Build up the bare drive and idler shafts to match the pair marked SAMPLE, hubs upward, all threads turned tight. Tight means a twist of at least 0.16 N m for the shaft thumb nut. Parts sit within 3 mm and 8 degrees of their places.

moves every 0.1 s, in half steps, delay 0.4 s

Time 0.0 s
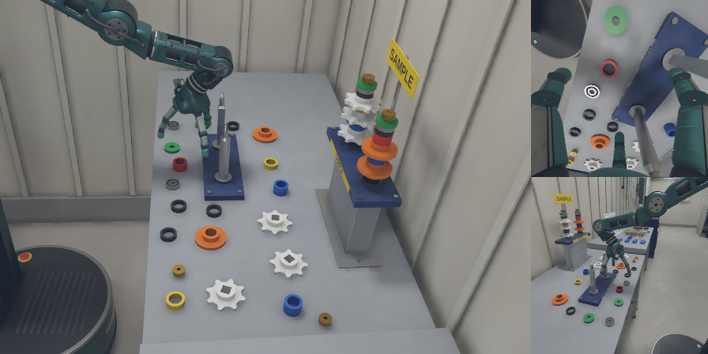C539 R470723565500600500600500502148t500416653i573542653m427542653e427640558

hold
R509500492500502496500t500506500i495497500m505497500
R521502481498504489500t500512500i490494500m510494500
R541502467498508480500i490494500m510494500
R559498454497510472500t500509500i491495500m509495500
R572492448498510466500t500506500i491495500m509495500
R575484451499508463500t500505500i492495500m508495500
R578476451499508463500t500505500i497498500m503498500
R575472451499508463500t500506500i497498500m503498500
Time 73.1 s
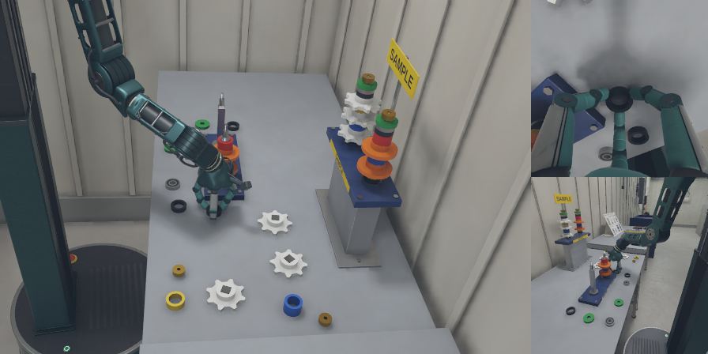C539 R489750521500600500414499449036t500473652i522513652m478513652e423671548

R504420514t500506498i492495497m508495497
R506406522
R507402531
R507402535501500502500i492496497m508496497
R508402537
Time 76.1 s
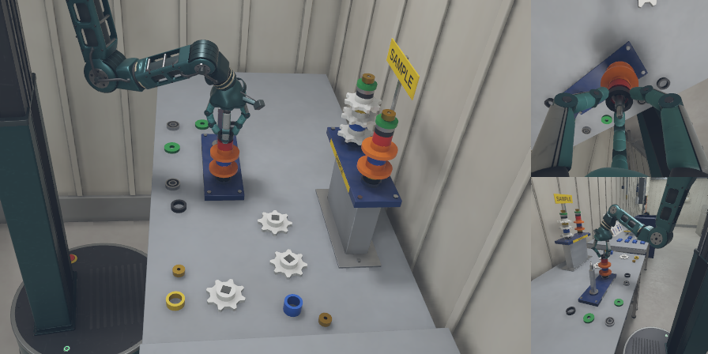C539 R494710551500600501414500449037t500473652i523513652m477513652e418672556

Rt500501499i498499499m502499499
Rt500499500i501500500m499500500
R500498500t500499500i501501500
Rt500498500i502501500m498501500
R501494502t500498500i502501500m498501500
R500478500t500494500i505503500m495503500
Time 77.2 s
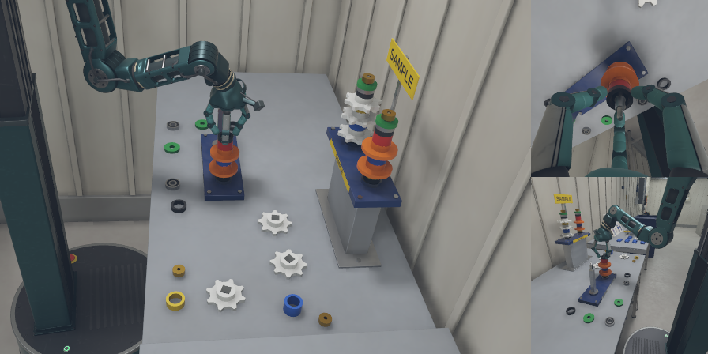C539 R494707551500600500414500449047t500468652i527516652m473516652e419672556

R431528580500468500500
R437536586501468502500
R443542587501470502500
R449546586503470501500
R452550587503470501500
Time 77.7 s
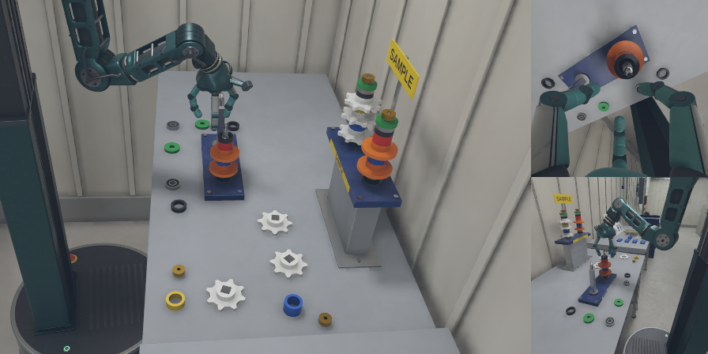C539 R481703562500600499424500435067t500458652i536521652m464521652e406673559

R454554588503470501500
R457556588502470499500
R459556587502470499500
R459556587503470501500
R460556589503470501500
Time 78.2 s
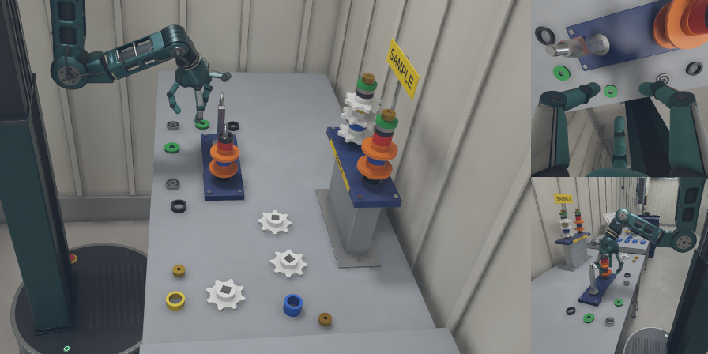C539 R467715585499600499445499416067t500458652i536521652m464521652e394672556

R460554589503470501500
R463552582503472501500
R470540564503478501500
R480528544503486501500
R491514524
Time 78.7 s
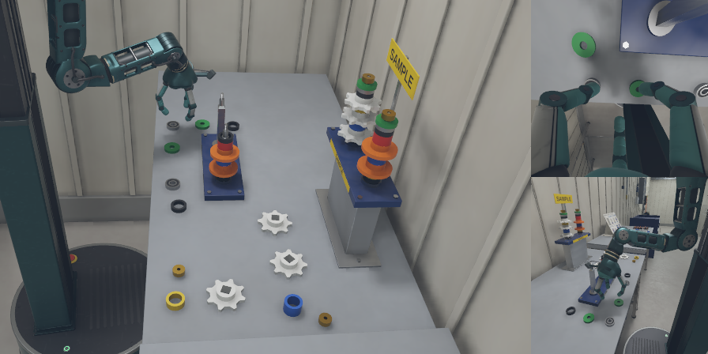C539 R455730608500600499471499404067t500458652i536521652m464521652e398672553

hold
hold
hold
hold
R500514500t500503500i498499500m502499500
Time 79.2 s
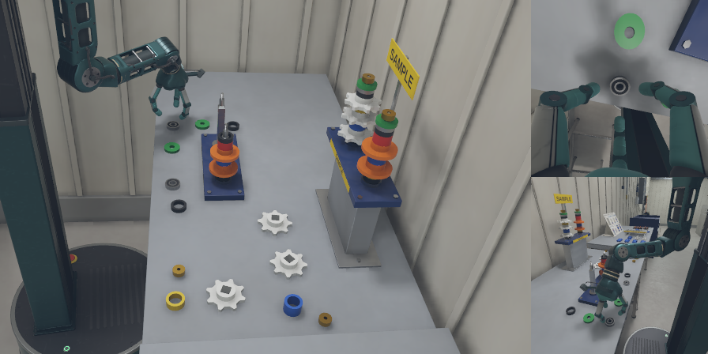C539 R450738621500600500485499401067t500458652i536521652m464521652e403673555

R501530497t500505500i496498500m504497500
R500546496
R501552497t500505500i496497500m504497500
R499544498t500505500i496497500m504497500
R499530498t500505500i496497500m504497500
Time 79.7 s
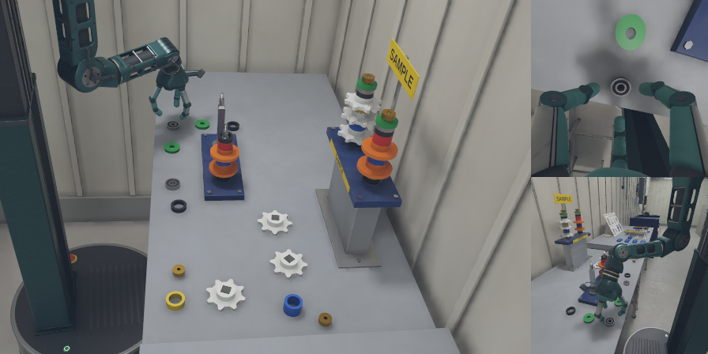C539 R450739621499600500484500401065t500460652i535520652m465520653e403673555

R500516500t500505500i496498500m504497500
Rt500505500i496498500m504497500
Rt500505500i496498500m504498500
R500502500500498500500t500505500i496498500m504498500
Rt500505500i496498500m504498500
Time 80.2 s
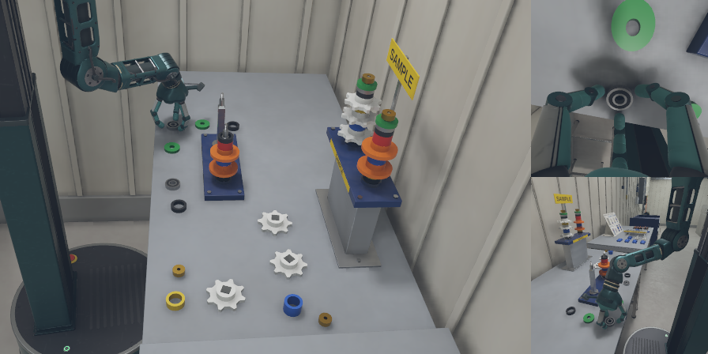C539 R450750620500600500484500401050t500467652i529517652m471517652e404673557

R500502500500500500500t500505500i496498500m504498500
Rt500501500i499500500m501500500
Rt500504498i495497498m505497498
R499504498t500507497i490495496m510494496
Rt500510496i487493495m513493495
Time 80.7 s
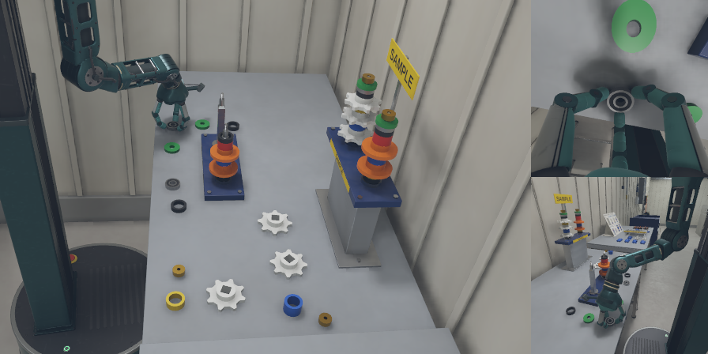C539 R450750620500600500485500401040t500474653i525515652m475515653e404673557

R499500498t500509497i489494496
R499484498t500507497i490495496m510494496
R502464496i491495497m509495497
R512438481500506500500t500506498i492495497
R522422459500514500500i492496497m508496497
R533418441500520500500t500505498
R541424427498524501500
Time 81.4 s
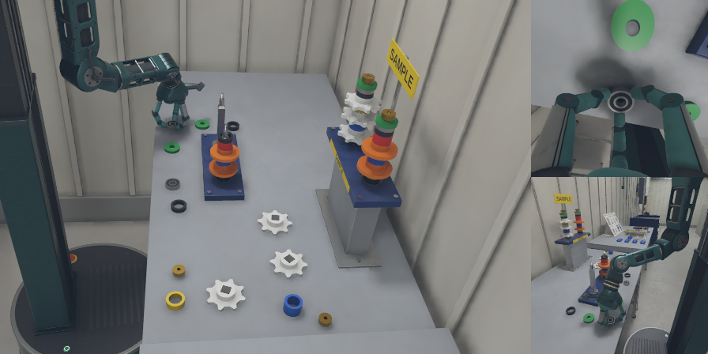C539 R450745619500600500485500401037t500476652i524514652m476514652e403673556

R546430421498526501500i493496497
R547434419497526499500
R549434418497526499500
R549434418497526499500m507496497
R551434417498528501500i493496498
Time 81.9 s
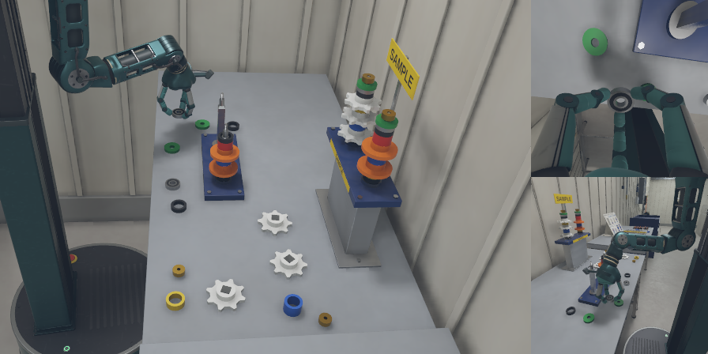C539 R459727604500600501467501405037t500475652i524514652m476514652e397672553

R552434416498528501500
R555436416497528499500
R556438418497526499500
R558442417498528501500
R559448416498528501500
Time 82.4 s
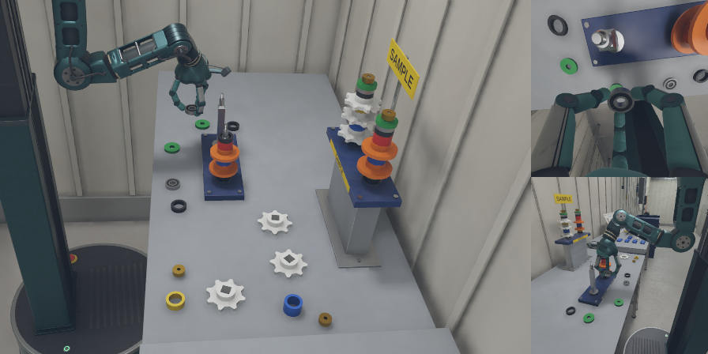C539 R471709583500600501445501416038t500475652i524514652m476514652e400673558

R564460416498528501500
R561476419498526501500
R548496436497520499500
R533512457497514499500
R515512482
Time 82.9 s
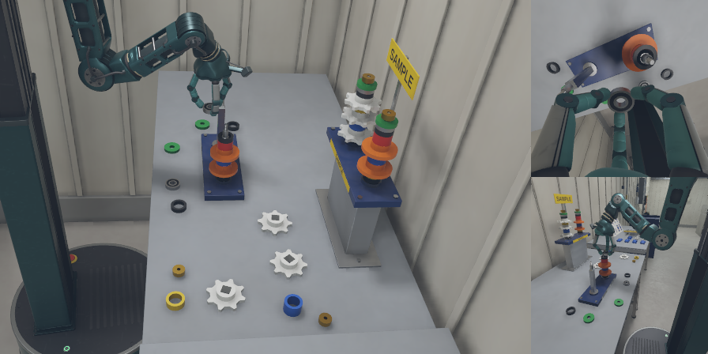C539 R486695561500600501426500432038t500475652i524514652m476514652e418672557

R504504495
hold
hold
R504508502
R505516504502500499500
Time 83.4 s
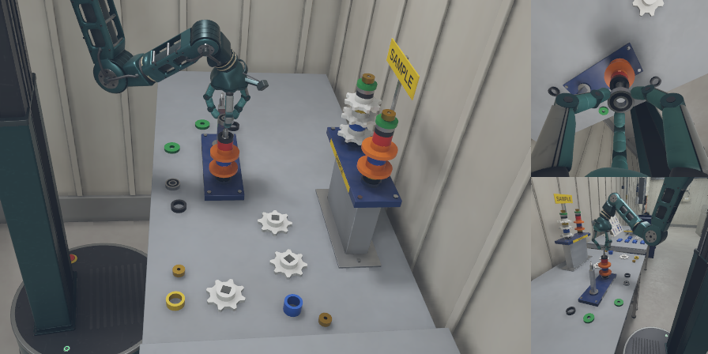C539 R494696551500600500419500441038t500475652i524514652m476514652e424671555

R502520503
R500522500
R500522500
R500524500
R500522500
